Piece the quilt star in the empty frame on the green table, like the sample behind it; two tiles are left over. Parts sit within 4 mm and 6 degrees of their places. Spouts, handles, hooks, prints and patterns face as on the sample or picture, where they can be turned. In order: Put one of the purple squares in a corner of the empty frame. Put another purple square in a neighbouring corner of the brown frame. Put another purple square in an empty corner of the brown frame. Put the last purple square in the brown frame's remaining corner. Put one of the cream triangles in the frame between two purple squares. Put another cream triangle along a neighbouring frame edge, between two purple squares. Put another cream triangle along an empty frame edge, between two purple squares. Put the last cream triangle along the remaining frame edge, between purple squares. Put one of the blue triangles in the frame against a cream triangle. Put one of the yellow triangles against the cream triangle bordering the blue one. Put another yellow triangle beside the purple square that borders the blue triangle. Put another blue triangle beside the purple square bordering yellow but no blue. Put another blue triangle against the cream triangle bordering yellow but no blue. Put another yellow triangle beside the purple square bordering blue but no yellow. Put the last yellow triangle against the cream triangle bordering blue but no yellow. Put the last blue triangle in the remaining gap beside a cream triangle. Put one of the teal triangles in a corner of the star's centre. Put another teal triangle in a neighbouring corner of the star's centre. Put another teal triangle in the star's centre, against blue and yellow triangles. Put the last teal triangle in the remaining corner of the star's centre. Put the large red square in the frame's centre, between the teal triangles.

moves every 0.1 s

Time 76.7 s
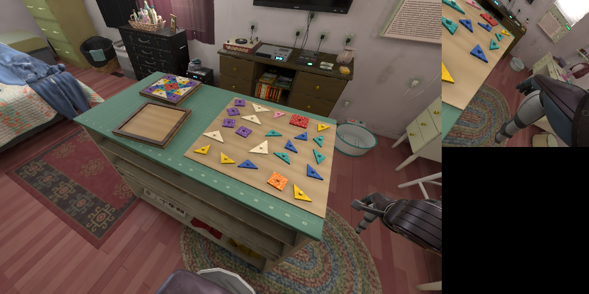C548 R597614301500600500562500578080t513490603i518589604m503590605r489590602l476588586e613554224 E539548

R500501501
Rm500499500
Ri498500500m500484499r500491501l500498501
Ri496500500m500463488r500464495l502480506
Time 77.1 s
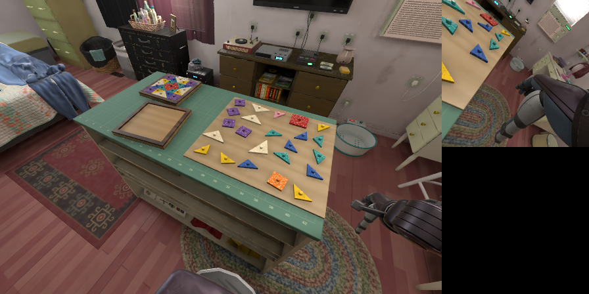C548 R597614301500600500562500578080t513490603i517589604m503579605r489583603l477586587e613554224 E539548

Ri496500500m501453468r502447473l505455497
Ri497500500m502465463r502458456l506449473
Rm501485474r502481463l503469461
Rl501490471
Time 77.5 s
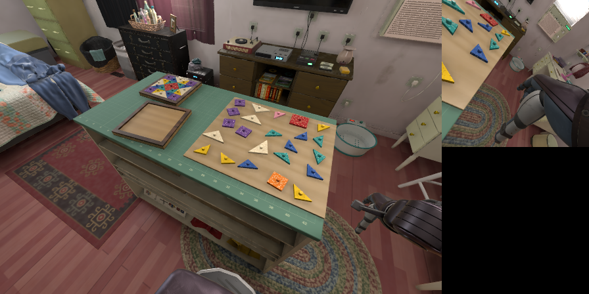C548 R597614301500600500562500578060t513490603i513589604m505537567r491533560l482532558e613554224 E539548

R500501502m500499495l501500489
Rm500500496r500501496l501500495
R500498502r500500498l501500498
R500491501r500500498l500500498e500490497
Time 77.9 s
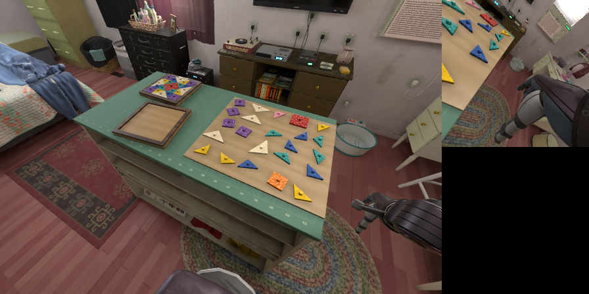C548 R597614301500600500562500578060t513489603i513589604m505536563r492533556l482532551e613554224 E539548

R500483501r500500499e500481497
R500479501e500476498
R499482502l500501499e500479498
R500487502e500486498
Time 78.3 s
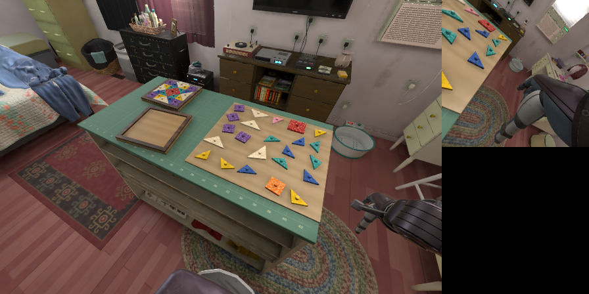C548 R597614301500600500562500578061t513489603i513589604m505536563r492533555l482532550e613554224 E539548

hold
R500500501
hold
hold
hold
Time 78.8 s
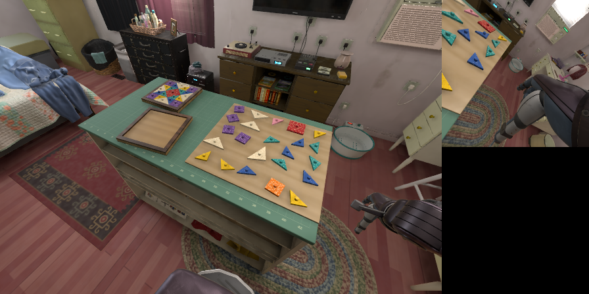C548 R597614301500600500562500578061t513489603i513589604m505536563r492534555l482533550e613554224 E539548

B501501502
B503506509
B506514520
B510524533
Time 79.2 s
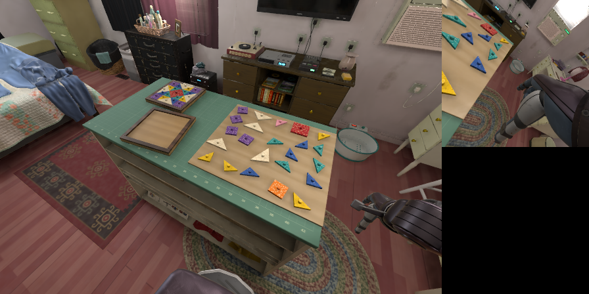C547 R597614301500600501562500578061t513489603i513589604m505536563r492534555l482533550e613554226 E539548

B513532544
B516538553
B518544561
B519549568
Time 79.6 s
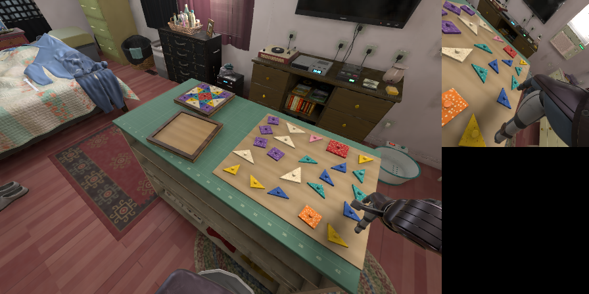C548 R597614301500600500562500578061t513489603i513589604m505536563r492534555l482533550e613554225 E539548

B520553574
B521555577
B522556578
B522555577
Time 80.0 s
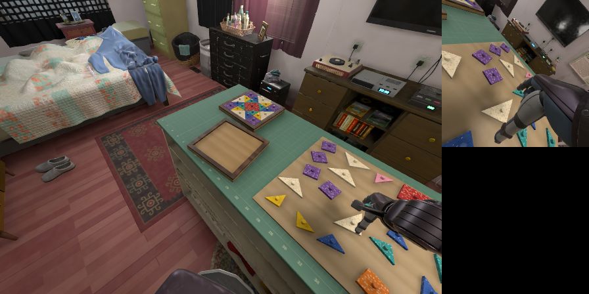C548 R597614301500600500562500578061t513489603i513589604m505536563r492534555l482533550e612554231 E539548

B521553573
B519550570
B517544563
B516538554
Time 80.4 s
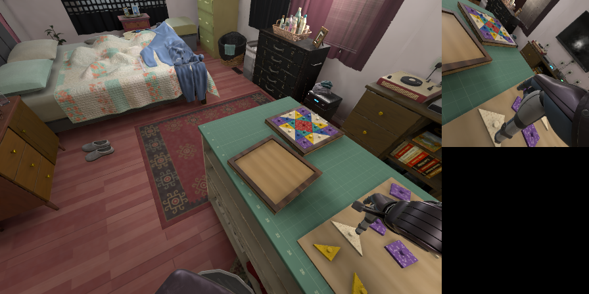C548 R598614299500600500562500578060t513489603i513589604m505536563r492534555l482533550e615554221 E539548

B514532544
B510524534
B507516523
B504507511
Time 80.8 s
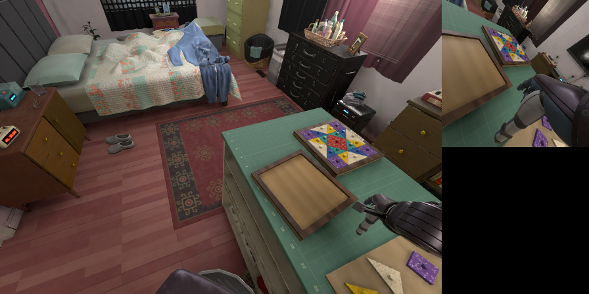C548 R598614299500600500562500578060t513489603i513589604m505536563r492534555l482533550e615554221 E539548

hold
hold
hold
hold
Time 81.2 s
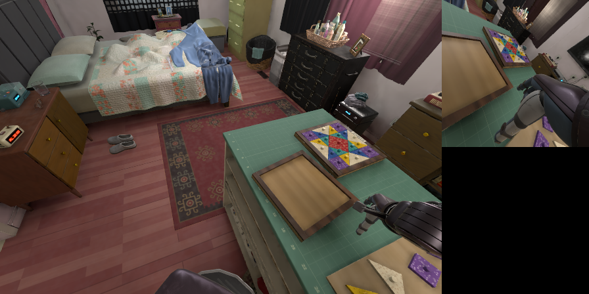C548 R598614300500600500562500578060t513489603i513589604m505536563r492534555l482533550e614554223 E539548

hold
hold
hold
hold
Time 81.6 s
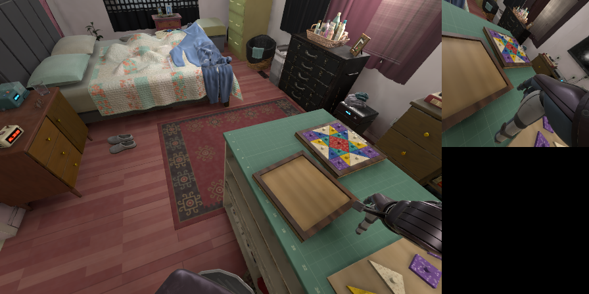C548 R598614300500600500562500578060t513489603i513589604m505536563r492534555l482533550e615554222 E539548

E488500
E464500
E431500
E399500
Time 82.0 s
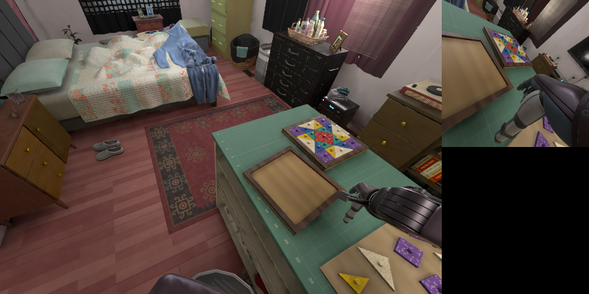C548 R589614311500600500552500585060t513489603i513589604m505536563r492534555l482533550e615554237 E532548

E374500
E358500
E354500
E362500
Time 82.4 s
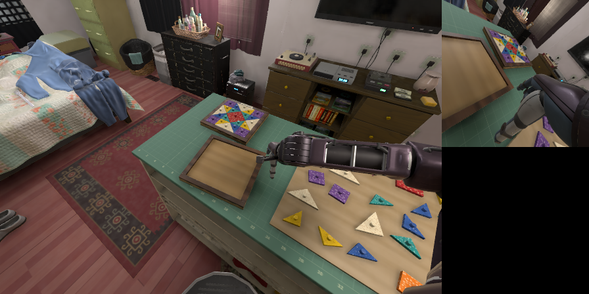C548 R543614344500600500506500600060t513489603i513589604m505536563r492534555l482533550e601554290 E503548

E382500
E412500
E447500
hold
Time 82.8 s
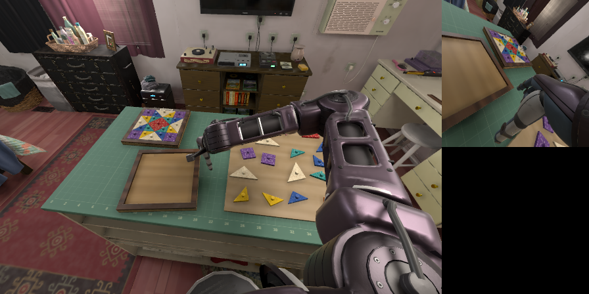C548 R487614350500600500458500591060t513489603i513589604m505536563r492534555l482533550e564554331 E475548

hold
hold
hold
hold
hold
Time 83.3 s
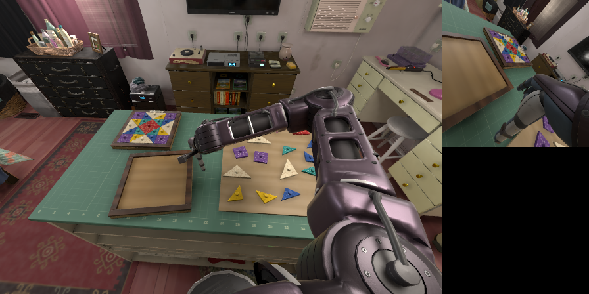C548 R481614349500600500453500588060t513489603i513589604m505536563r492534555l482533550e558554334 E472548

R504501508500501500500t500505501i500495501
R508501515500503501500t500512501i500489501
R514501525499507502500t500514501i500485501
R518502534498512503500t500512500i500487500
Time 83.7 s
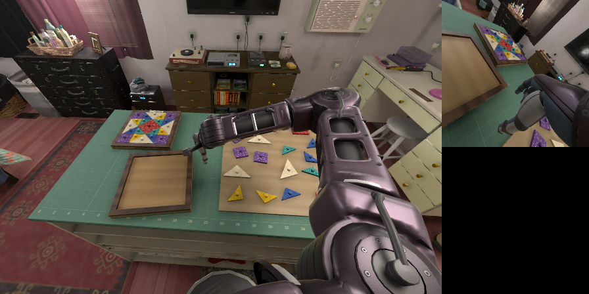C548 R485614357498600499459500591041t513502605i513575605m505536563r492534555l482533550e561554334 E472548

R522502541498516504500t500512500i500488500
R524501544499518505500t500505500i500496500
R525501545499519505500t501515499i501486499m500500498r500500498l500500499e508497497
R526501545499519504500t500503500i500497500m501500500r500501500l500499500
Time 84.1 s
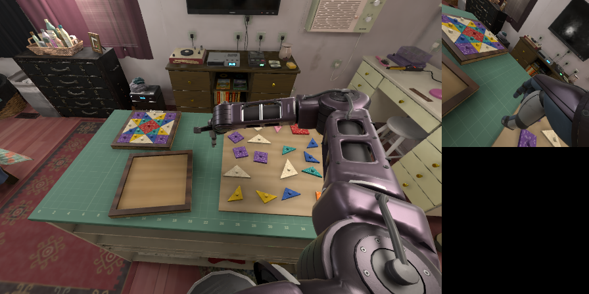C548 R494614374491600498484500599022t513515604i513562605m505536562r492534554l482533549e565554332 E472548

R525501545500519504500i500498500r500500501
R525501545500518505500t499497500i499504500m500500501r500500501l500500501
R525502545500518505500
R525502545501519505500
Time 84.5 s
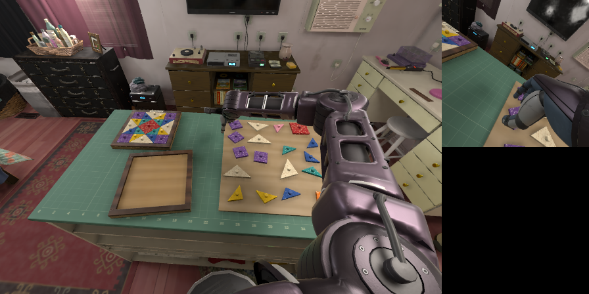C548 R504614393484599501511501599025t512513604i513565605m505536562r492534555l482533550e564555332 E472548

R524503544501519504500
R524504544502518504500e485502506
R524508544502518504500
R523512542502518504500
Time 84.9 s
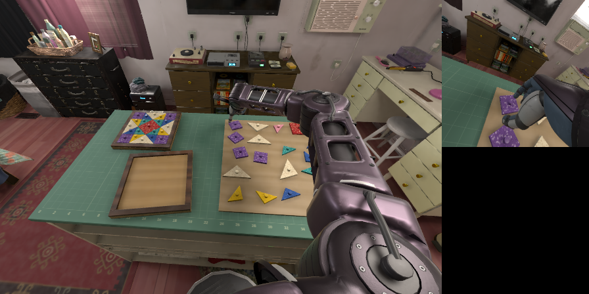C548 R514616411479597508537501593025t512513604i512565605m505536562r492534555l482533550e558557334 E472548

R518517533502515503500
R513520524502510502500
R507517514501505501500
R503512507
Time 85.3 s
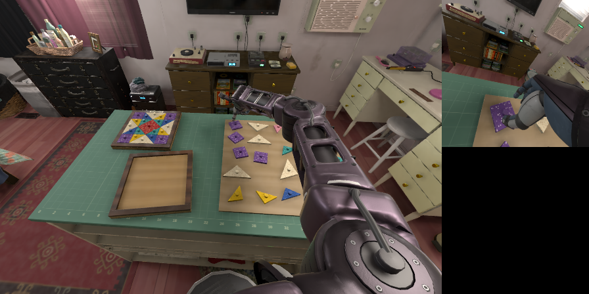C548 R519622419477597512548501588025t512513604i512565605m505536562r492534555l482533550e549563336 E472548

R500507504501501500500
R500505503
R500504502500500500500
hold
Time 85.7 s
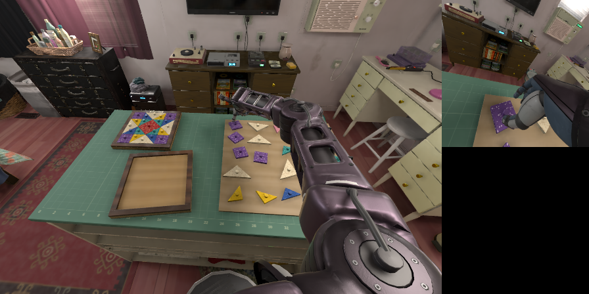C548 R519624419477597513549500587025t512513604i512565605m505536562r492534555l482533550e548564336 E472548

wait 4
R501503503
R501503504
hold
hold
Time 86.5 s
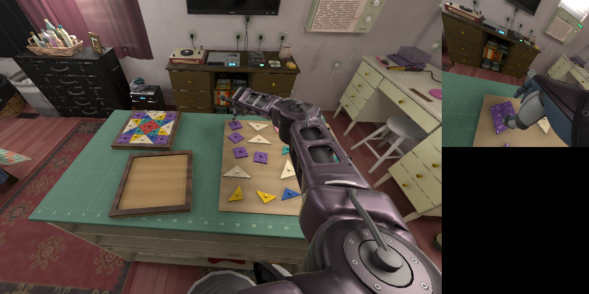C548 R519624420477597513549500587025t512513604i512565605m505536562r492534555l482533550e547564336 E472548

R500503502t500502500i500499500
R501507502t500506500i500495500
R501512502
R500515502t500505500i500496500
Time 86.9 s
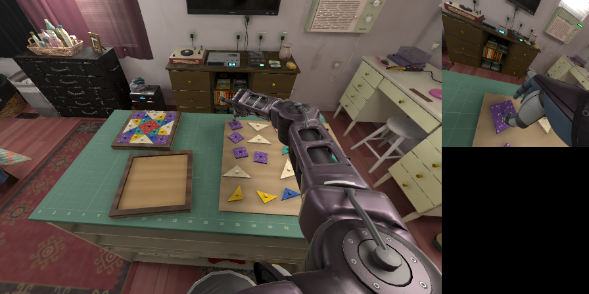C548 R519626420477597513549500587019t512517604i513562605m505536562r492534555l482533550e546566336 E472548

R500516502t500504500i500496500
R500516502t500504500i500496500
R501513502t500504500i500496500
R500509502t500504500i500496500
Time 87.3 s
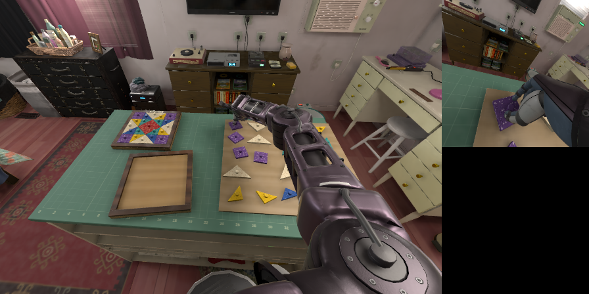C548 R519632419477597512549500587012t513522604i513558605m505536562r492534555l482533550e544569335 E472548

R501506502t500504500i500496500
R500504502t500504500i500496500
Rt500504500i500496500
Rt500504500i500496500
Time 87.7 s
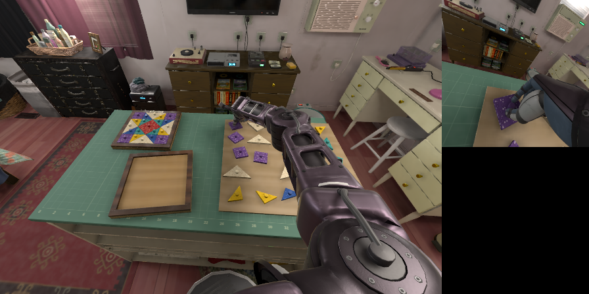C548 R519633419477597513549500587006t513526604i513554605m505536562r492534555l482533550e543570335 E472548

Rt500504500i500495500
R501501503t500505500i501495500
Rt500502499i500498499
R501501503t501505498i501496498m500500498r500500498l501500498
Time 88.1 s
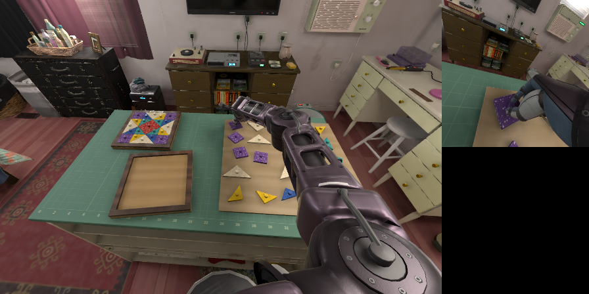C548 R519633420477597513549500587002t513528605i513550606m505536562r492534555l482533550e543569335 E472548

R500499502m500500497
R500492502t500506499i501494499r500500497l501500498
R499485501500499500500m500500497l500500498
R492477497500496500500
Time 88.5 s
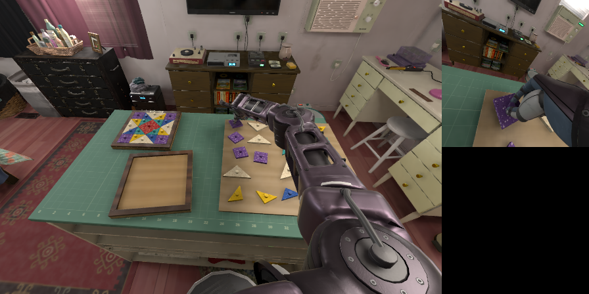C548 R519629419477597513548500588002t513529605i513550606m505537559r492534553l482533548e546567335 E472548

R482473492500492500500e519478500
R469477484499487500500t501506498m500500499r500501499l500501499
R460486478499484500500
R454493475500482500500
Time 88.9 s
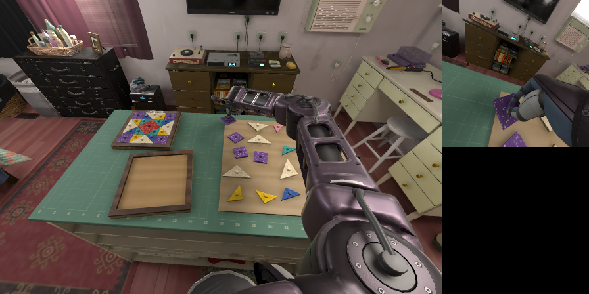C548 R507619413476597509533500594002t512529605i513550606m505537558r492534551l482534546e551561336 E472548

R452497474500482500500
R453500474499482500500e494496502
R453501474499482500500e490496503
R453502474499482501500e489498502
